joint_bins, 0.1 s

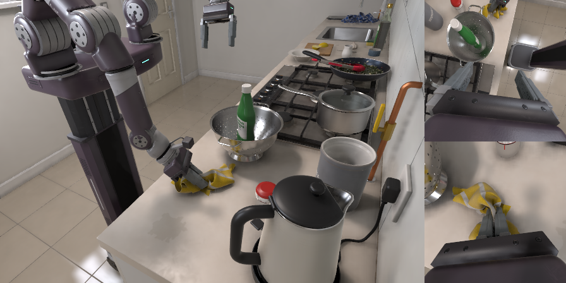R joints 1 37 84 50 150 34 7, 488 -131 20, 61 27 -74, 40 -92 -1, 8. L joints 21 17 -7 133 37 43 41, 370 207 332, 13 -39 -91, -99 -4 -13, 94. Torso joints 921. Camera 824 -604 553, -44 71 -56, 87 49 -6

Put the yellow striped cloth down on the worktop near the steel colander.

128 127 129 128 129 129 128 131 128 128 128 128 128 128 128 255 128
